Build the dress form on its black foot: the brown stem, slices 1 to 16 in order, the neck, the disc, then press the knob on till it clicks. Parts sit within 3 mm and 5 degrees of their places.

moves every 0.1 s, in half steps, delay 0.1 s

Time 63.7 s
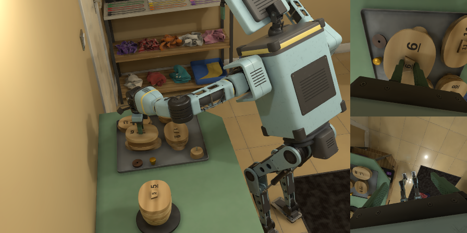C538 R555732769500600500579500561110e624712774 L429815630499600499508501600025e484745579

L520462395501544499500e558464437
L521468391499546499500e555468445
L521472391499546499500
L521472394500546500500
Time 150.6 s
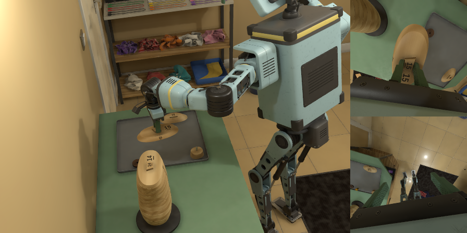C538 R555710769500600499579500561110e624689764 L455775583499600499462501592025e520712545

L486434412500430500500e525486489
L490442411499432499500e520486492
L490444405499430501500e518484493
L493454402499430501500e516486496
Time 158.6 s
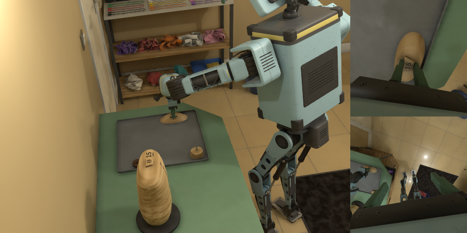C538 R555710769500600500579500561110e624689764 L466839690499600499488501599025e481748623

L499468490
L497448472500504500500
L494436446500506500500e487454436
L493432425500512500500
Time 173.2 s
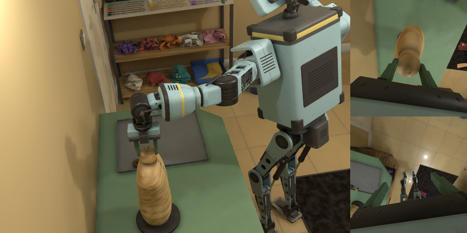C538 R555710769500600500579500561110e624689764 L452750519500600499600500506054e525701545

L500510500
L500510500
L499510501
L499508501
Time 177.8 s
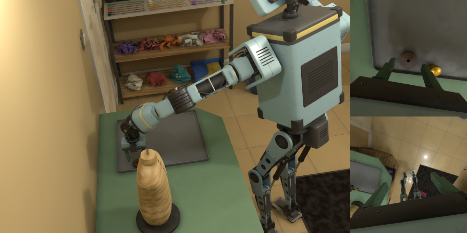C538 R555710769500600500579500561110e624689764 L423837603500600499600500506067e484739586

hold
L499514501
L499528501500502503500
L499532501
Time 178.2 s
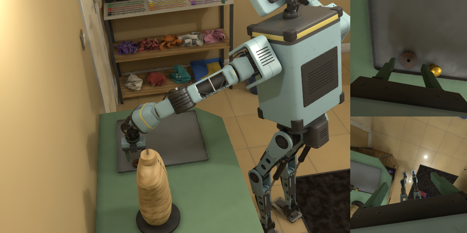C538 R555710769500600500579500561110e624689764 L423838603500600499600500506067e484739587

L500524500500500500500
L500514500e497508514
Le497498508
hold
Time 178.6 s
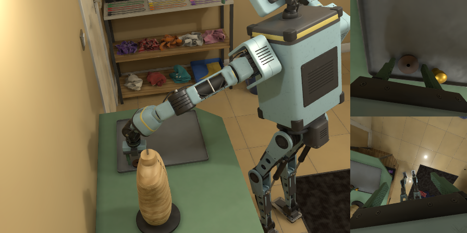C538 R555710769500600500579500561110e624689764 L423843603499600499600501505067e484743590

hold
L500502500500500500460
L500500500500500500460
L500500500500500500460
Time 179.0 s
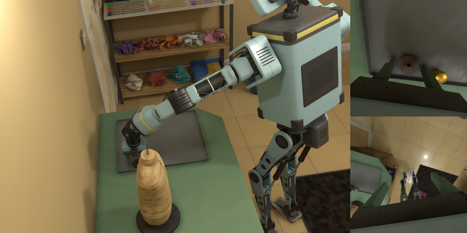C538 R555710769500600500579500561110e624689764 L423843603499600499600501505060e484743590

L500500500500500500490
L500500500500500500490
L500498500500500500490
L500492500
L500474500
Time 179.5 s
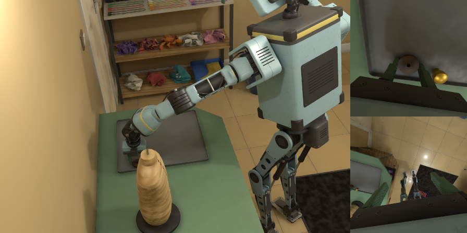C538 R555710769500600500579500561110e624689764 L423843603499600499600501505050e484743590

L500452500
L500422500
L501400499
L506390486
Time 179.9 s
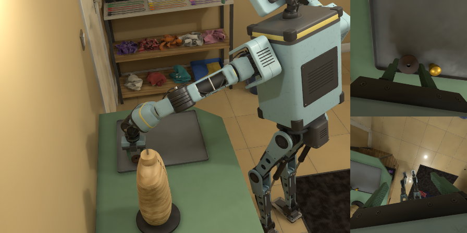C538 R555710769500600500579500561110e624689764 L423833603499600499600501505050e485736584

L510392473
L514396458
L517402446
L521412436
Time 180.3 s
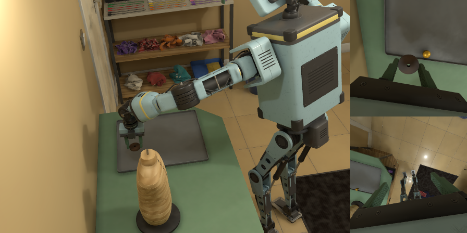C538 R555710769500600500579500561110e624689764 L425810598499600499600501505050e490723572

L523416429
L524420425e548466449
L527424422e552470451
L528428421
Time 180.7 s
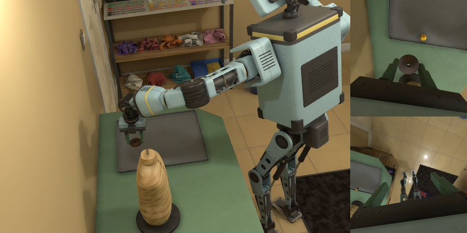C538 R555710769500600500579500561110e624689764 L430791583499600499600501505050e500714560

L527426419
L527426419
L526426421
L526424418
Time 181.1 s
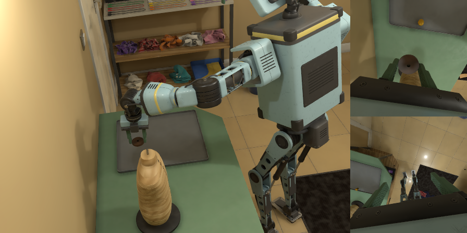C538 R555710769500600500579500561110e624689764 L436776566499600499600501505050e511707551

L527426419
L527426419
L527426419
L527428419
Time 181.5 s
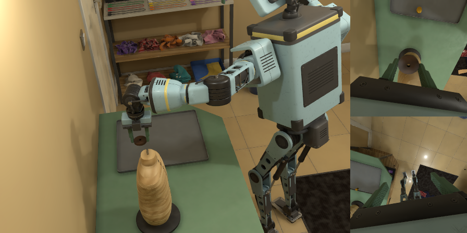C538 R555710769500600500579500561110e624689764 L442759549499600500600501505050e519702547

L527428417
L528432415
L530442414
L524476428
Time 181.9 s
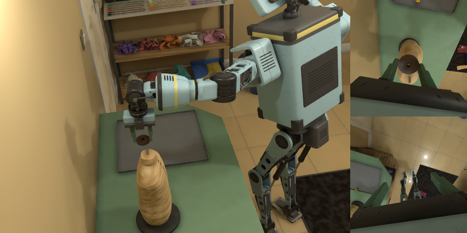C538 R555710769500600500579500561110e624689764 L448744531499600500600501505050e524698546

L517508449
L507514473
L501506490
hold
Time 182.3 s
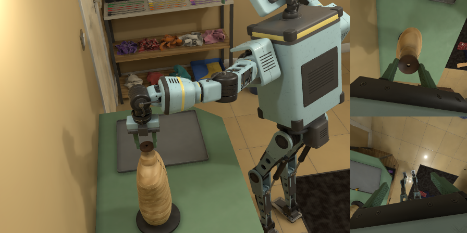C538 R555710769500600500579500561110e624689764 L452742520500600500600500505050e525698545

hold
L500504503
L499508501
L500510500
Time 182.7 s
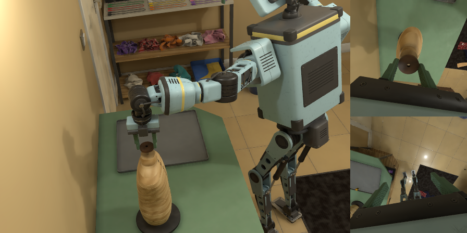C538 R555710769500600500579500561110e624689764 L452742520500600499600500505050e525698545

L500512500
L500512500
L499510501
L499506501
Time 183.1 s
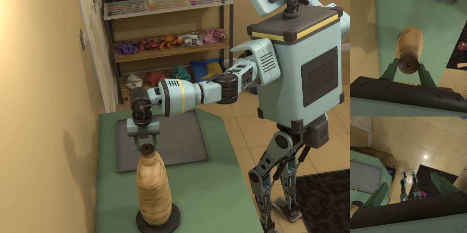C538 R555710769500600500579500561110e624689764 L452745520500600500600500505050e525699545

hold
hold
hold
L500510500
L500518500
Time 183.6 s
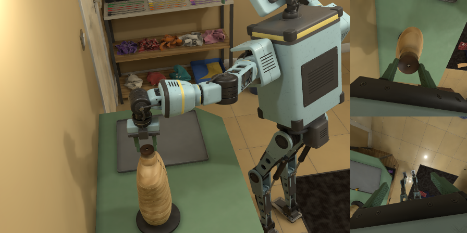C538 R555710769500600500579500561110e624689764 L452746520500600499600500505050e525700545

L500522500
L501518499
L501512499
L500504500
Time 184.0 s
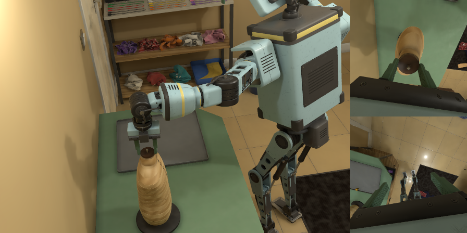C538 R555710769500600500579500561110e624689764 L452750520500600500600500505050e525701544

hold
hold
L500502500500500500513
hold
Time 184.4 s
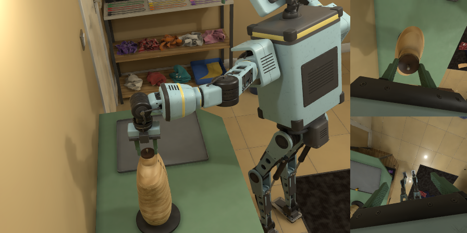C538 R555710769500600500579500561110e624689764 L452750520500600499600500505052e525701544

hold
hold
L500496503
L500474508
L499458521
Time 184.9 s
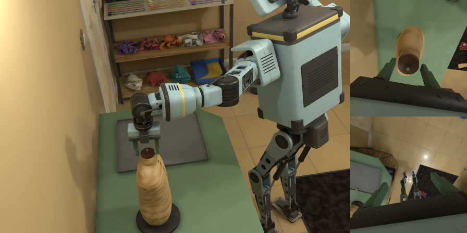C538 R555710769500600500579500561110e624689764 L452750520499600499600501505063e526701544

L496482552
L491522582
L490550592
L488562588
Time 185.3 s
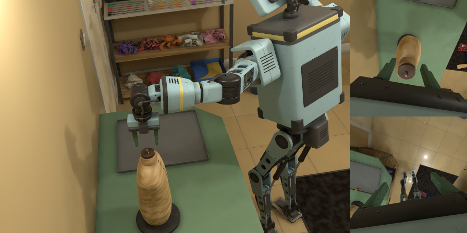C538 R555710769500600500579500561110e624689764 L451747531499600499600501505063e527699544

L490568583
L491570585
L491570582501500499500
L491572582
